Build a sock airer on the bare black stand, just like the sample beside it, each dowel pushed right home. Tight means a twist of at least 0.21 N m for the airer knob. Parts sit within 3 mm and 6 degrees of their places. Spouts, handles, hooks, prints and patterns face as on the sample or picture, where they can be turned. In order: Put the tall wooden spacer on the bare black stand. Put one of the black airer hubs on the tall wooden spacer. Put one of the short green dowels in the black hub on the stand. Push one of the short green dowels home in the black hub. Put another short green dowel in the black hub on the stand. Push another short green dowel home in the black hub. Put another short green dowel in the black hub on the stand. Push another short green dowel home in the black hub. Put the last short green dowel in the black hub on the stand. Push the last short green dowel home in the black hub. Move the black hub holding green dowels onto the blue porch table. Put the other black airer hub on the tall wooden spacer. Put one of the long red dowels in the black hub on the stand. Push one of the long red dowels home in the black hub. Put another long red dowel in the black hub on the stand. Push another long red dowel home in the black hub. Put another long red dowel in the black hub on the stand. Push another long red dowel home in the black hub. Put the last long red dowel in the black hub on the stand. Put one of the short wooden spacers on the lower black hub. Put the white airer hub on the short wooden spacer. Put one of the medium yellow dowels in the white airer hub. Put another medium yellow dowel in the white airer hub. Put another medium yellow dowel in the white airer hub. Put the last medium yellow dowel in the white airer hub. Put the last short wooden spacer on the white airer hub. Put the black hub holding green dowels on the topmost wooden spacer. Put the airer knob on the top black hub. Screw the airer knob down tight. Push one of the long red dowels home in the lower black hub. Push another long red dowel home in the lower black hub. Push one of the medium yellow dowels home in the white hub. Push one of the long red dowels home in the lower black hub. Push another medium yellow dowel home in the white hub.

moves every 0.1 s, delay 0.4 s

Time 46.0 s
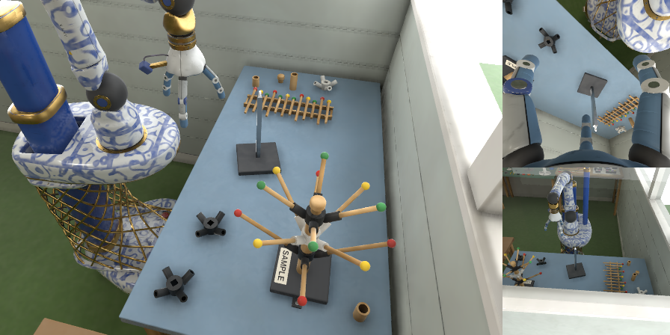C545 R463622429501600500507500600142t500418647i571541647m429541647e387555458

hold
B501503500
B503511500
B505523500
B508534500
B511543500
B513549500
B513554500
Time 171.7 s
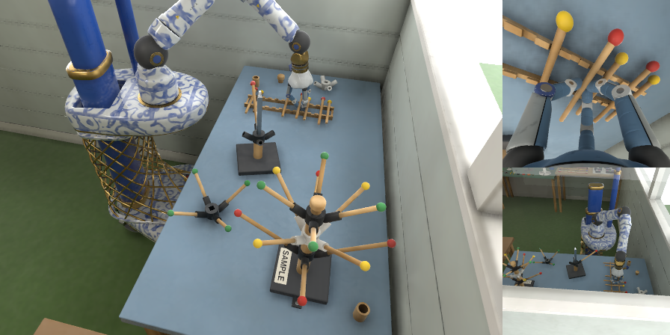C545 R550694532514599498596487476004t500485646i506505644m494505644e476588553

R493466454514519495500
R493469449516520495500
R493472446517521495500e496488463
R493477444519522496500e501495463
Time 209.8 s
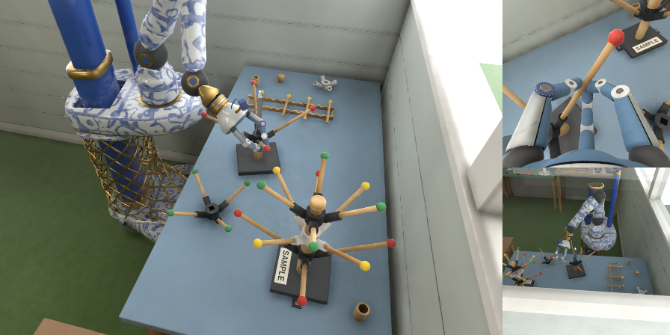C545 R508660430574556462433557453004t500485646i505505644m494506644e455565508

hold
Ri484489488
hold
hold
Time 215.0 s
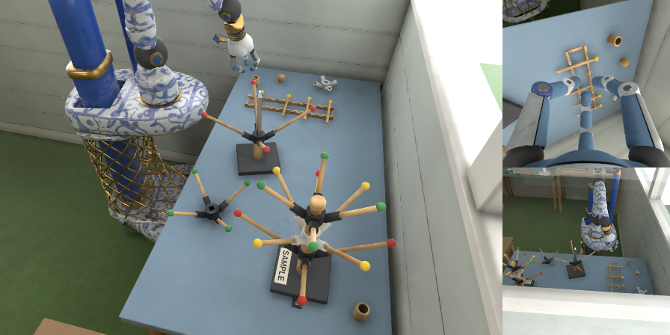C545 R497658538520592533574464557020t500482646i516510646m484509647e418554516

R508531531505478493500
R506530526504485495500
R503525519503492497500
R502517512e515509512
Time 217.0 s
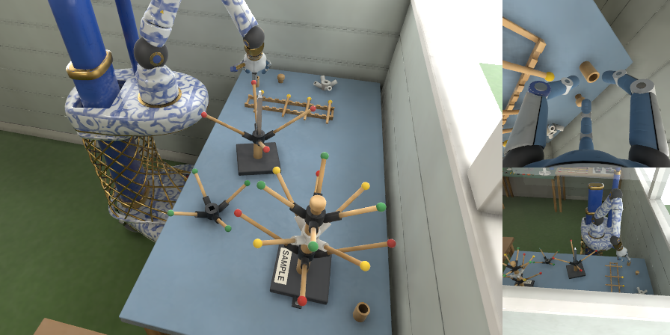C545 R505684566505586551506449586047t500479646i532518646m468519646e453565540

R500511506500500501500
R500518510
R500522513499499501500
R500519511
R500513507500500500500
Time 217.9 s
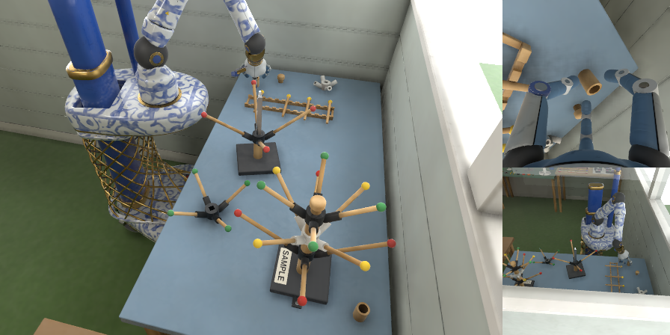C545 R505693572503587550506450586050t500479646i534519646m466520646e460570545

Ri490494502m510494502
Ri491495503m508495503
Ri491495503m509495503
Ri491495502m509495502
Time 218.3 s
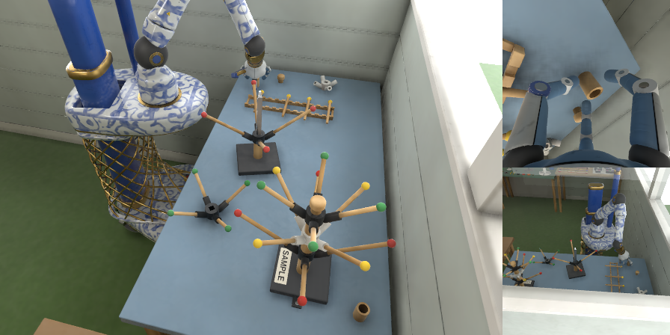C545 R505694572503586550506450586050t500479646i534519646m466520646e461571545

Ri489494500m511493500
Ri487493498m513492498
Ri485492496m515492496
Ri484493495m516493495
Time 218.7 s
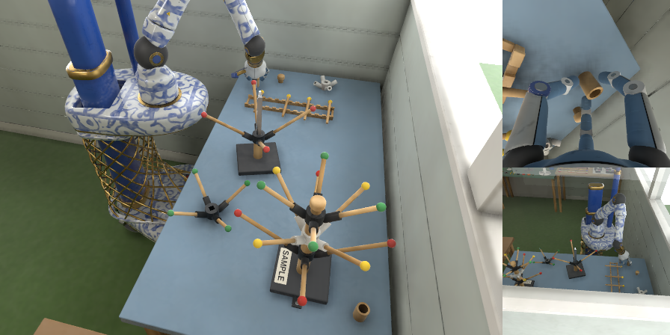C545 R505694572503586550506450586037t500479646i525514650m475515650e461571545

Rm515495495
Ri485496495
hold
hold
R500495499
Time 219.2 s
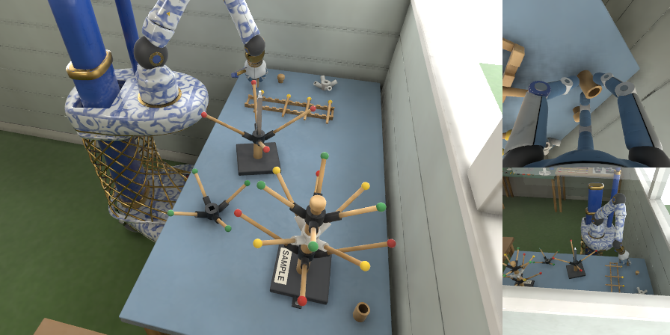C545 R505694572503586550506449586027t500479646i520509651m480509651e461571545

R500488499
R500477496
R500467490500501500500
R500460476500504500500
R499459464499506501500
R499460456499506501500
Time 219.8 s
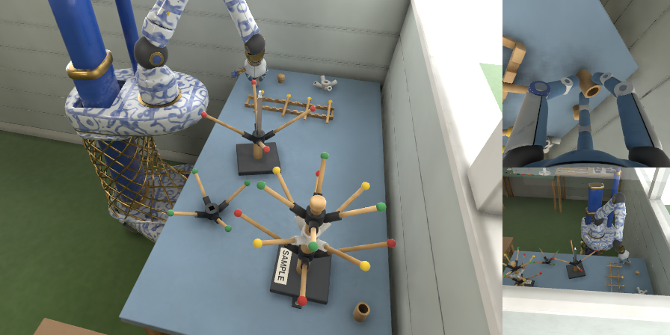C545 R505691572503586550506449586026t500479646i520507651m480507651e459569544

R499461452499506501500
R499462451499507501500
R500462450499507501500
R500463449499507501500
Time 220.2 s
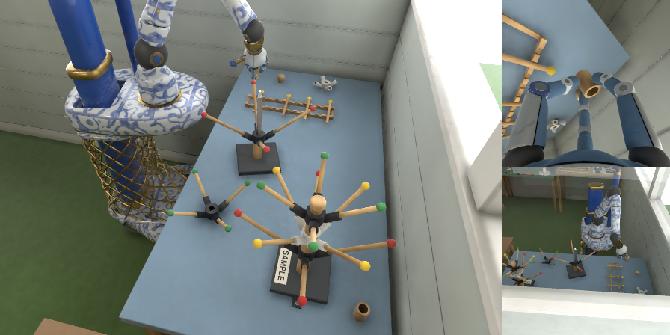C545 R505676563506587550510450586026t500479646i520507651m480507651e447561536

R499464448499507501500
R499466447500507501500
R500468447500507500500
R500470445499507500500
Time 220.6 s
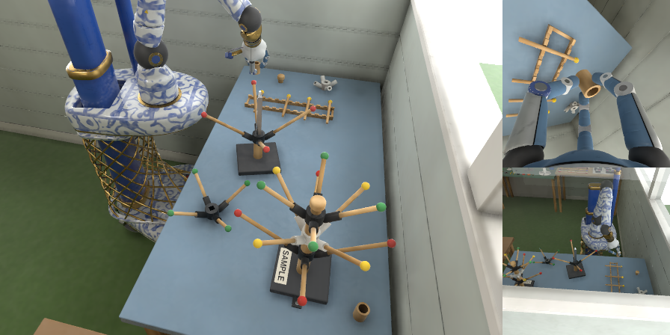C545 R505659542510587548519451585026t500479646i520507651m480507651e435556525

R500471444500507500500
R500474443500507500500
R501476442500507500500e525505500
R501479441500507500500
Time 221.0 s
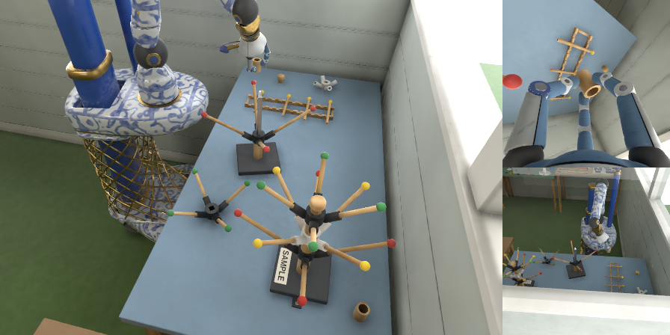C545 R505644519515587546528451583026t500479646i520507651m480507651e428555519

R502480442500507500500
R501482441501507500500
R500484443501507500500
R501487449500506499500
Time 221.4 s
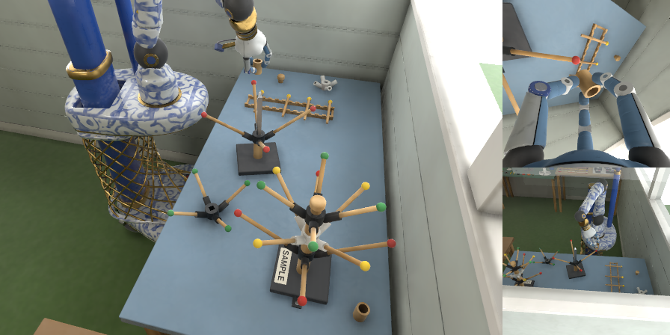C545 R504632494520587545537451579026t500479646i520507651m480507651e433556518

R501491459500505499500e524515478
R500497472e518512484
R501502483500502500500
hold
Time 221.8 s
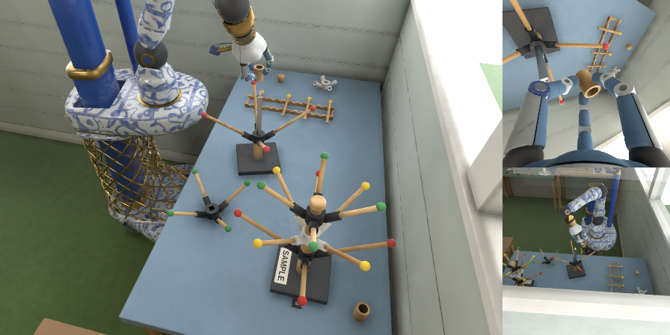C545 R505624470524587543545451574026t500479646i520507651m480507651e448561512

R500501498
hold
hold
hold
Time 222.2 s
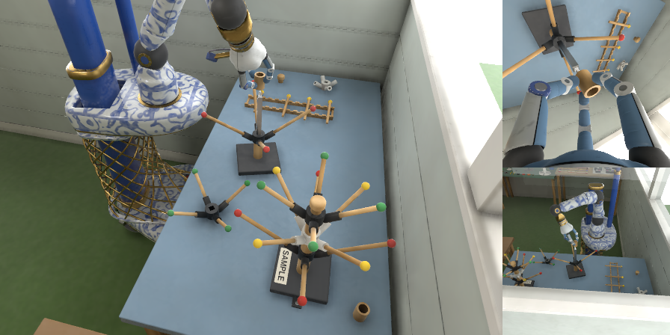C545 R505622457527587542549450572026t500479646i520507651m480507651e456566505

R501504501500500498500
R501509502501500497500
R500513502
R500514501500500499500
R500513500500500499500
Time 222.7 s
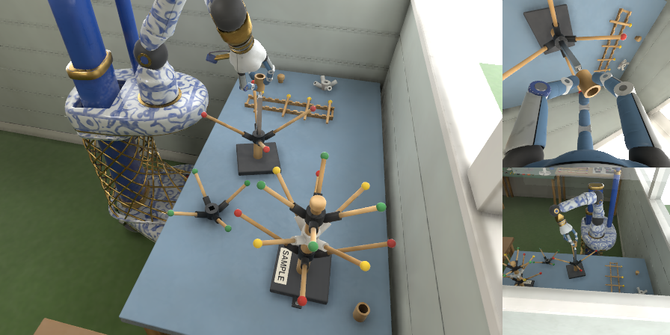C545 R505623456527587542549450572026t500479646i520507651m480507651e456566504

R500512500
R500515500
R500521500
R500528500
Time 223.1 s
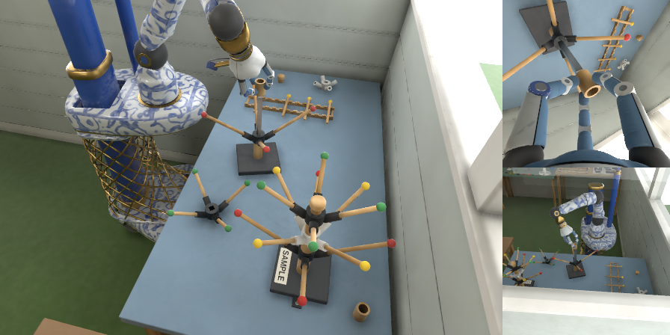C545 R505628457530585543547448571026t500479646i520507651m480507651e456566505

R500535500e512508498
R500538500e514510498
R500538500e513510496
R499536500e512509495
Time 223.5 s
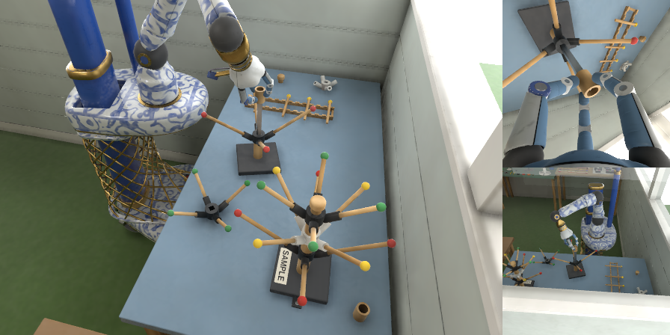C545 R505635457530585543547447571026t500479646i520507651m480507651e457567504

R500532500e511509495
R500525500
R500516500
R500510500
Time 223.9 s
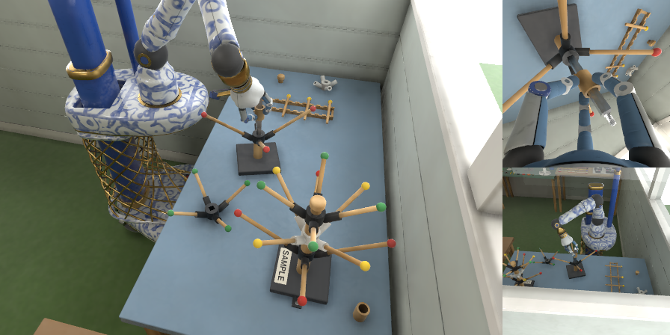C545 R506649457530585543547447571026t500479646i520507651m480507651e462571502

R500507500
hold
hold
hold
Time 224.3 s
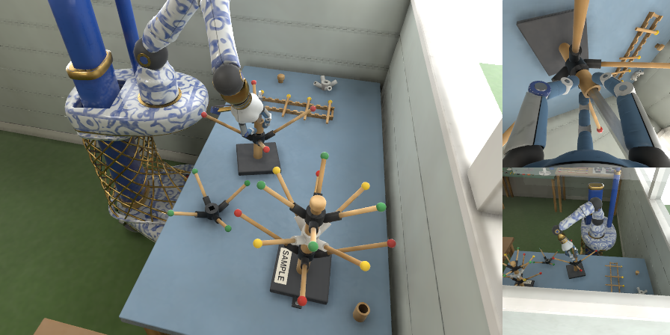C545 R506662457530585543547447571026t500479646i520507651m480507651e466574500

Ri507504500m493504500
Ri512507500m488507500
hold
Ri511507499m489508499
Ri507506498m493507498
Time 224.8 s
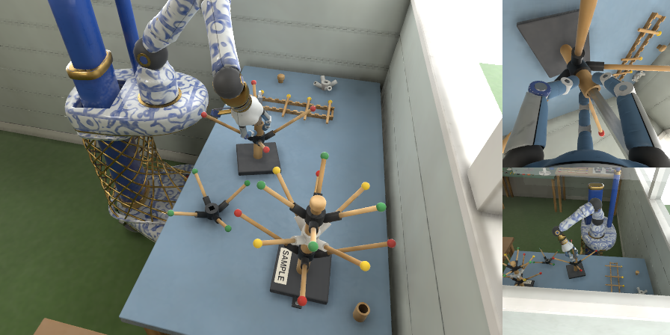C545 R506664457530585543547448571026t500479646i520507651m480507651e467575500

Ri503505497m497505497
hold
Ri500502498m500502498
hold
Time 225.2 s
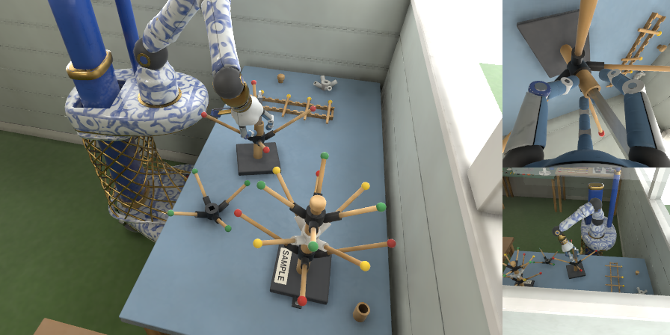C545 R506664457530585543547448571044t500479646i531514650m469514650e467575500

hold
hold
R498495498
R496489494
R492478489
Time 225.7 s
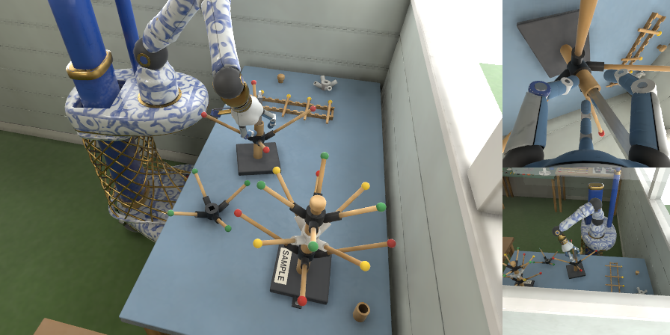C545 R506664457530585543547448571050t500479646i534519647m466519647e467575500

R490467487
R490454489501502501500e487490502
R492446494501504502500e485488507
R496445506501505503500e482484514
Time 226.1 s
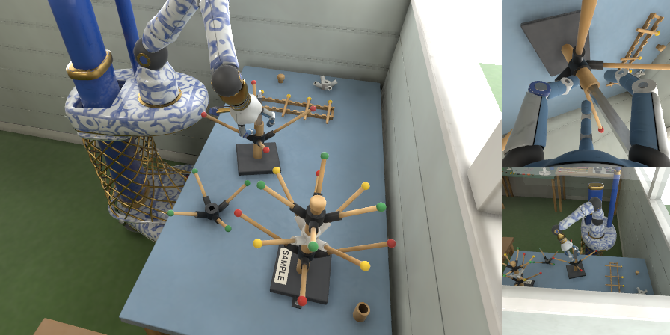C545 R504661455530585543547448571051t500479646i534519647m466520647e466574500

R500449519501506504500e478482521
R506465535501505503500e475481528
R512482547500503502500e472482531
R518498554500501502500
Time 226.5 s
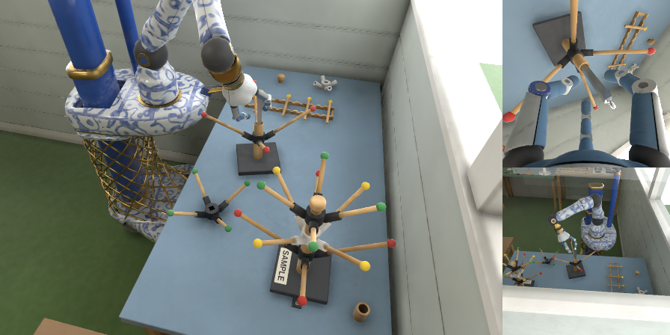C545 R500640451530586542551449569051t500479646i534520647m466520647e460570500

R522508556
R527515554499499501500
R531519552499498500500
R535522550499498500500
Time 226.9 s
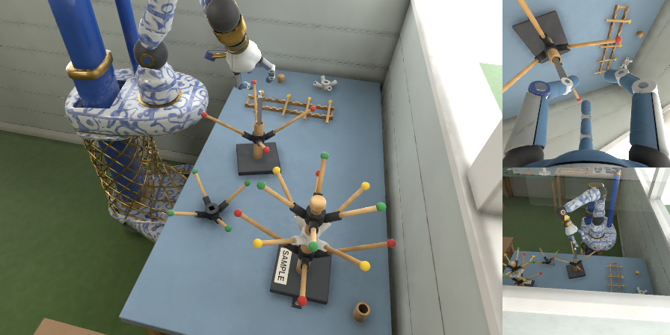C545 R503628465530587540557451566051t500479646i534520647m466520647e449561512

R537523547499498500500e515505518
R537524545499498499500e521508519
R539525545e523511520
R539525545499499499500e524513520
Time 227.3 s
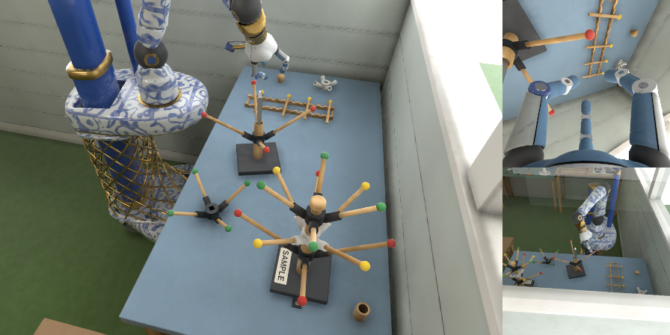C545 R514634488528588539557452567051t500479646i534520647m466520647e442558520

R538526545499498499500e525515520
R537527545499498499500e525517520
R537527545499499498500e525519521
R537527546499499498500e526522522
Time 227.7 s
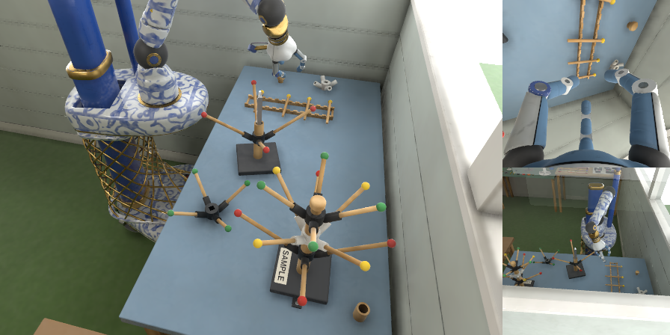C545 R532645511526588539556453569051t500479646i534520647m466520647e450562528

R537527545499499499500
R536528544499499499500
R536529544
R535531542500499498500
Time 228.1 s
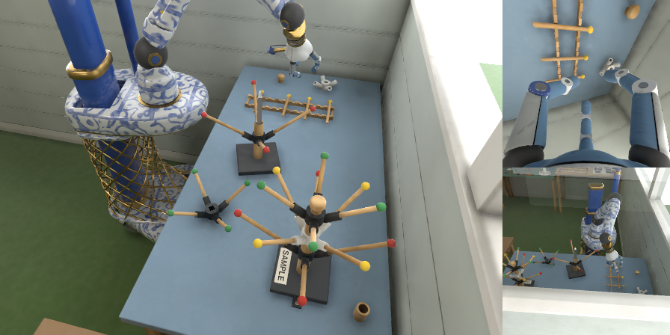C545 R546655528526589538554454571051t500479646i534520647m466520647e461569536

R533533539e525537517
R528533533500499499500
R521530525
R513523514
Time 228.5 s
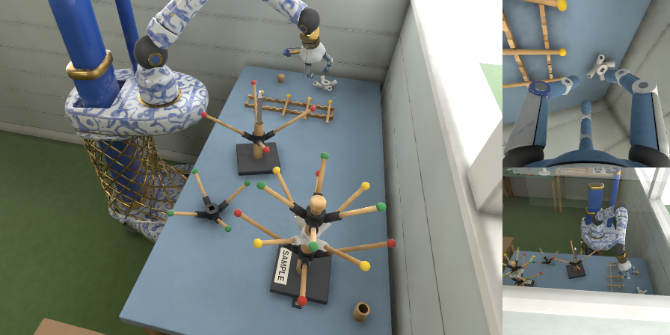C545 R561667548525590537553456573051t500479646i534520647m466520647e473581545

R507515507
R503507502
R501502500
hold
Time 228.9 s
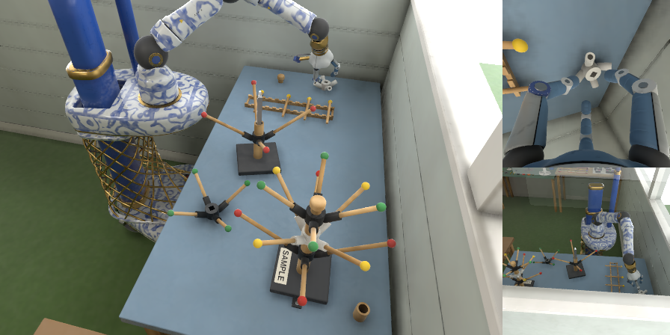C545 R573682564525590537551456574051t500479646i534520647m466520647e482595551

hold
hold
R501503501
R502507503
R504513505499500500500
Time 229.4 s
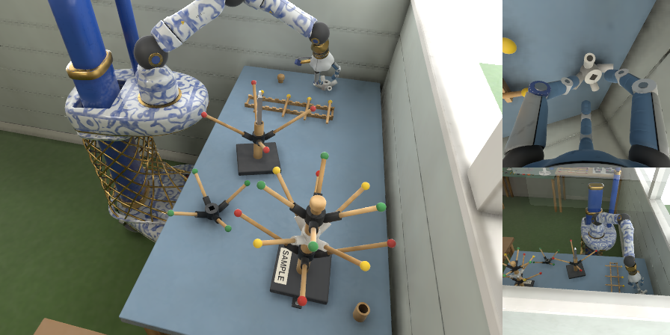C545 R575685565526589537551455573051t500479646i534520647m466520647e484599551

R505518507
R505519508
R504517507
R503512505
R503508503
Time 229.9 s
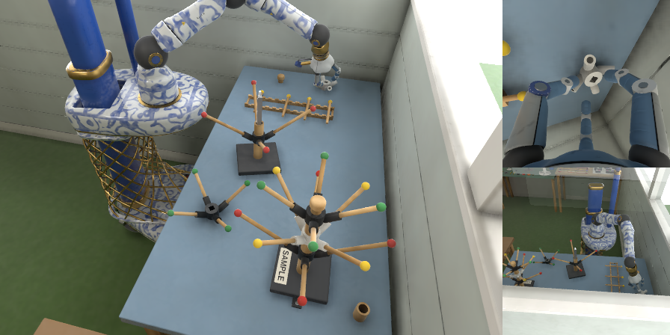C545 R576688566526590536551455573051t500479646i534520647m466520647e485601552

hold
hold
hold
hold
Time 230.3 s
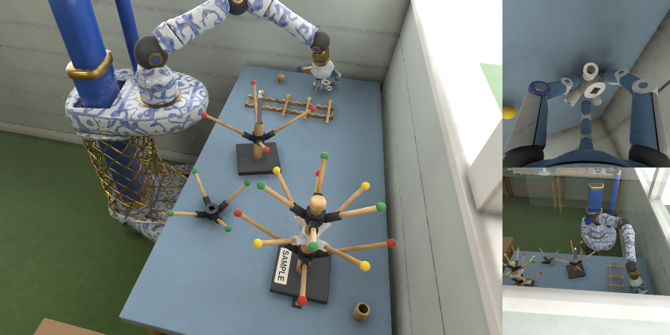C545 R577695569526590536551456574051t500479646i534520647m466520647e487606553

Ri492496500m508496500
Ri491495503m509495503
Ri491495503m509495503
Ri491495502m509495502
Ri489494500m511494500
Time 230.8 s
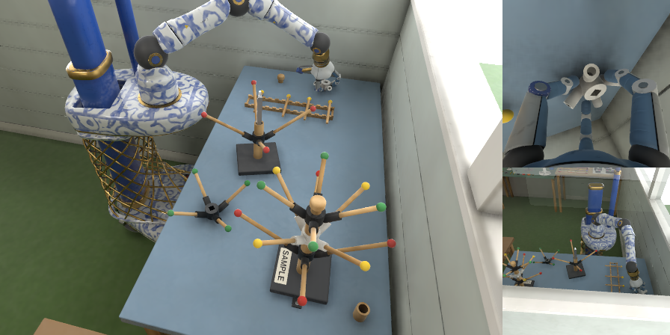C545 R578696569526590536551456574050t500479646i534519647m466519647e488607553

Ri489494500m511494500
Ri488495500m512495500
Ri485495498m515495498
hold
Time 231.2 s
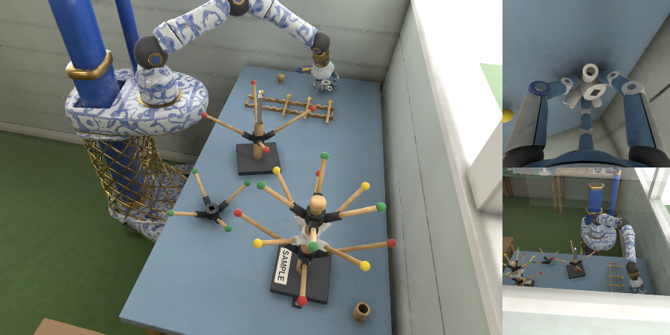C545 R578696569526590536551455574038t500479646i526514650m474514650e488607553

hold
R500497500
R499490499
R497478495499499500500
R493468489499498500500e491481500
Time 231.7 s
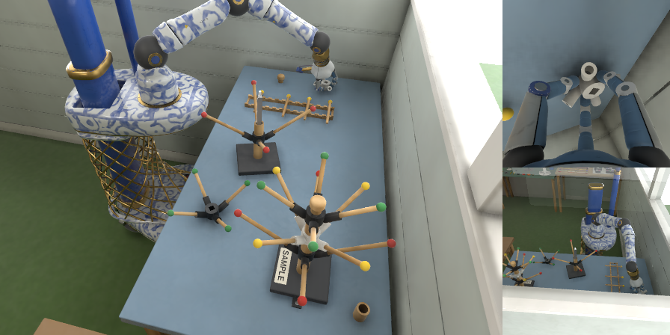C545 R578695569526589536551455573036t500479646i525513653m475513653e487607553

R486462477500496501500
R479462466499494501500
R474464458499493501500
R471467454499492501500
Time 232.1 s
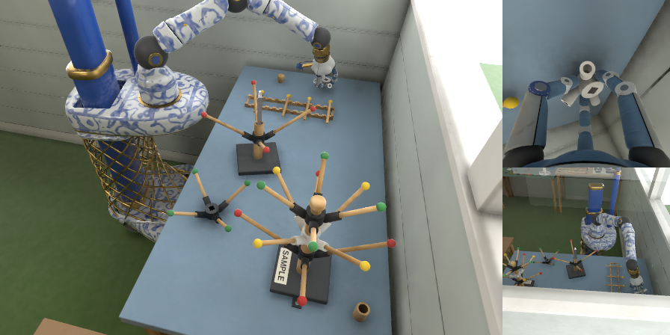C545 R577689568526590536550456574035t500479646i525511653m475511653e486604552

R471469452499491501500e486473479
R471471451499491501500e487477480
R470472451499491502500e487479478
R470473451500491502500e488482477
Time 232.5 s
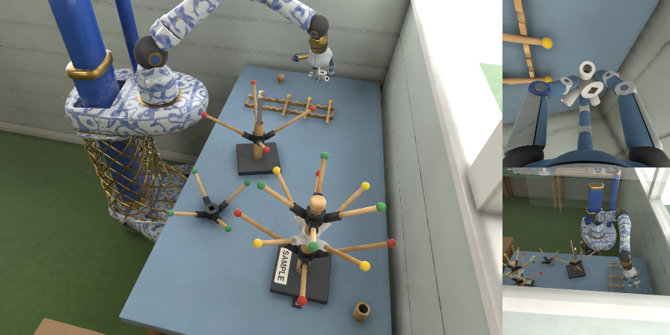C545 R568673553522590537544457579035t500479646i525511653m475511653e480591547

R469473450500491501500e488484477
R469473450500491501500
R469474451500491501500
R470474451500491501500
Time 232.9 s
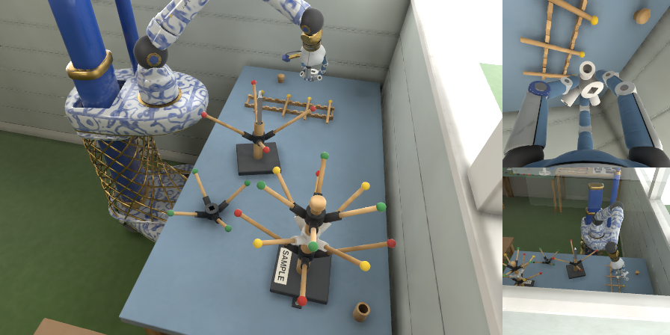C545 R557663535518591538535458584035t500479646i525511653m475511653e474579538

R470474450500491501500
R470474450500491501500e496496479
R470474450500491501500
R470474450500491501500
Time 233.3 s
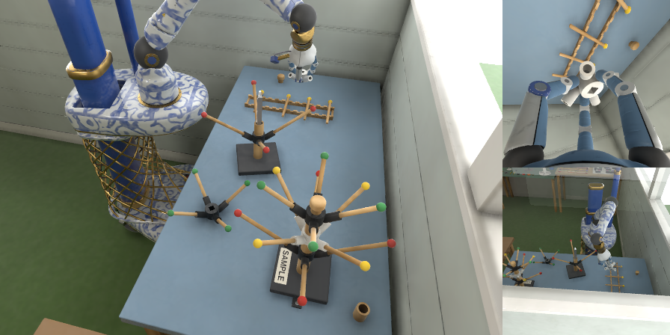C545 R543651514512591540524458587035t500479646i525511653m475511653e468573528

R470475450500491501500
R470476451501491501500
R470477451501491500500e503507472
R471479453501491500500e501508470
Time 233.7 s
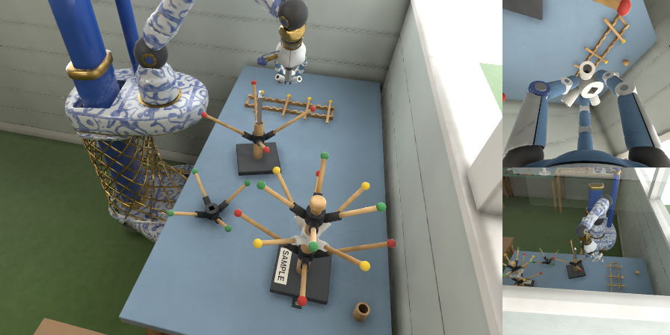C545 R530640493507591541513458590035t500479646i525511653m475511653e465570519

R475483460501492500500e495506468
R479489466501494501500e492504469
R486495477501496501500e494503478
R492500487500498500500e497502488
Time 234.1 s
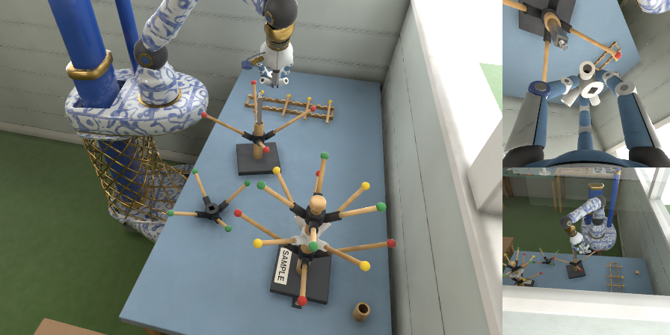C545 R515628469501590543499457590035t500479646i525511653m475511653e465571507

R497501495e498501495
R499500498
hold
hold
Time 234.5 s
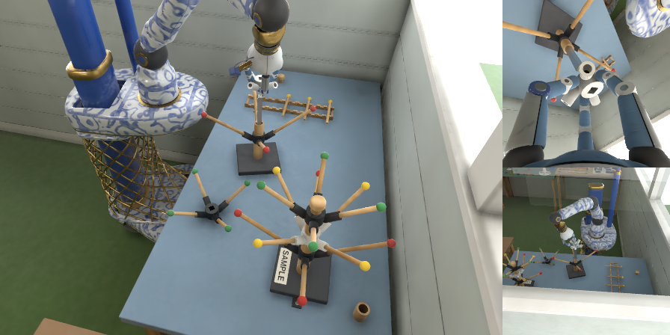C545 R508624456497590544492456589035t500479646i525511653m475511653e462573495

hold
R500504501501500500500
R500509502501500499500
R500512501e496497499
R500513501e495498498
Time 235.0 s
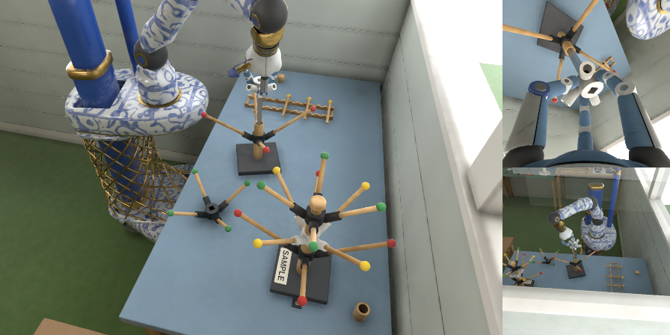C545 R507625455497590543492456590035t500479646i525511653m475511653e462573493

R500512500e498499499
R500511500
R500515500
R500521500
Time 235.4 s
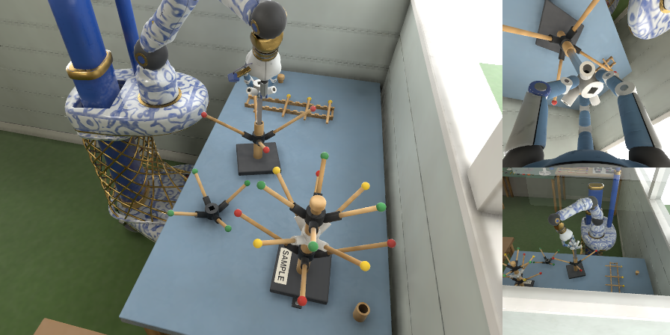C545 R507628456497590544491456589035t500479646i525511653m475511653e461573493

R500527500
R500532500
R500533500
R500529500
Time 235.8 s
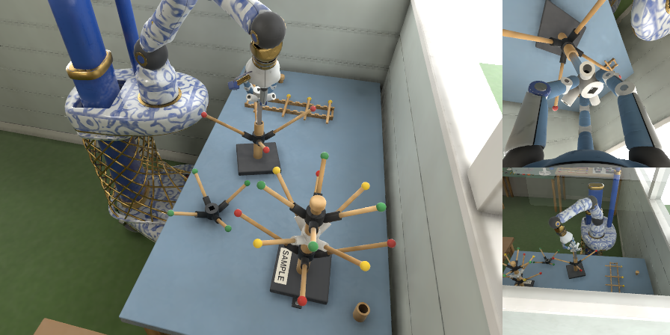C545 R507634456497590544491456589035t500479646i525511653m475511653e461573493

R500521500
R500514500
R500509500
R499506500
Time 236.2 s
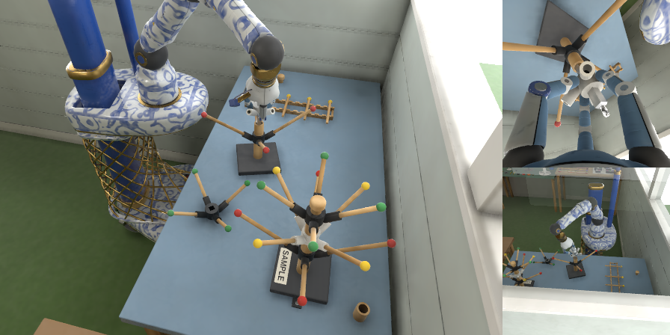C545 R507647456497589545491455589035t500479646i525511653m475511653e463574492

hold
hold
hold
R500500500i508506498m492506498
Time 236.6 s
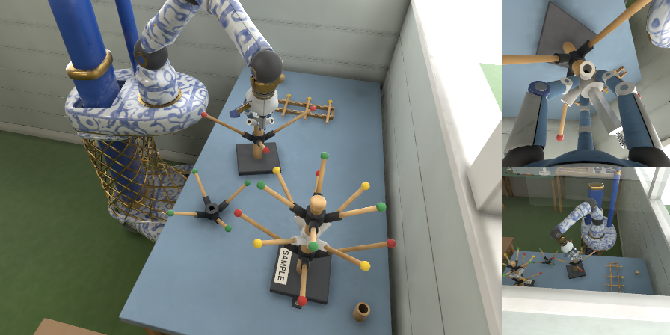C545 R507654456498590544491456589035t500479646i525511653m475511653e464576492

Ri508507498m493507498
Ri507508498m493508498
Ri507506498m493506498
Ri503503497m497503497
Rm499501497
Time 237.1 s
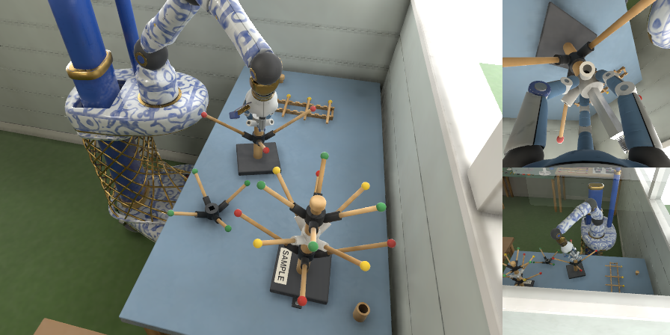C545 R507655456498590544491456589036t500479646i526511653m473511653e464576492

Ri500500498
Ri500500498m500500498
hold
hold
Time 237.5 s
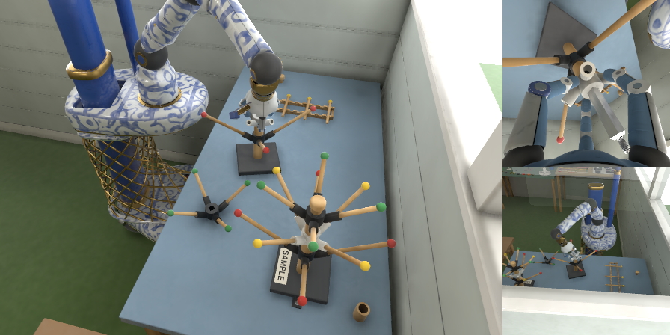C545 R507655456498590544491456589050t500479646i534519650m466519650e464576492

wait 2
R500495498t500503501i495497500m505497500
R500489495i490494500m510495500
R501479490t500502500i489494500m511494500
R501470486i489494500m511494500e501504494
R500460487499504502500i495497500m505497500
